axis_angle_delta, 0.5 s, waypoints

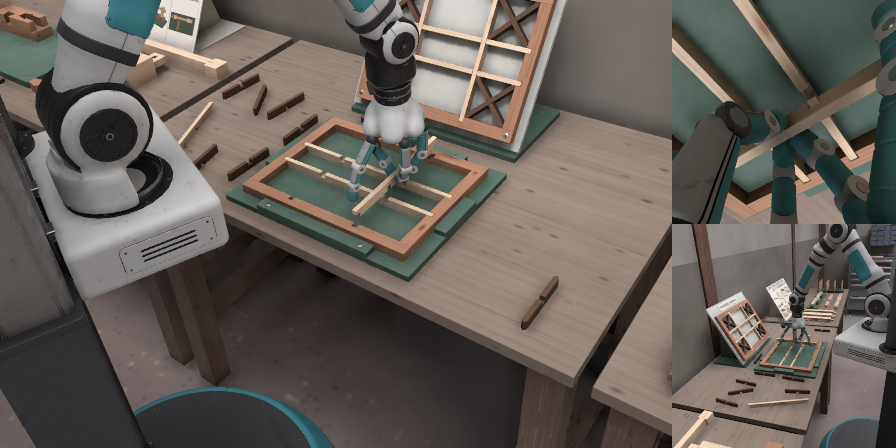R 508 23 64, 3 1 -100, 40 -92 0, 5, tips 0 -10 145, 90 -29 145, 6 9 146, -6 9 146, -89 -29 145. Base. Camera -15 -822 769, 33 70 -63, 87 -48 -8

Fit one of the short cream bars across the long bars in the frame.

position: -0.1 0.1 -0.9; rotation: -0.45 -0.82 -0.36 1.4; gripper: 0.0; thumb: 0.0 1.9 -1.4; index: -0.1 0.0 0.0; middle: -1.0 -1.5 -1.2; ring: 1.1 -1.5 -1.2; little: 0.0 0.0 0.0
base: 0.0 0.0 0.0
